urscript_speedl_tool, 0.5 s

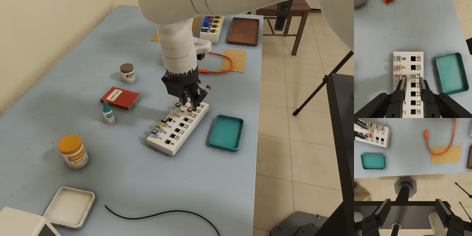R 262 296 668, 0 100 0, 30 0 95, 85. L 19 459 540, 14 97 22, 86 0 -52, 26. Camera 547, -2 70 71, 100 3 0

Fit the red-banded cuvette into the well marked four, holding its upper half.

speedl(in_tool([0.000, 0.000, 0.000, 0.00, 0.00, 0.00]), a=5) # right
rq_move(0) # right
speedl(in_tool([-0.011, 0.000, 0.041, 0.00, 0.00, 0.00]), a=5) # left
rq_move(178) # left
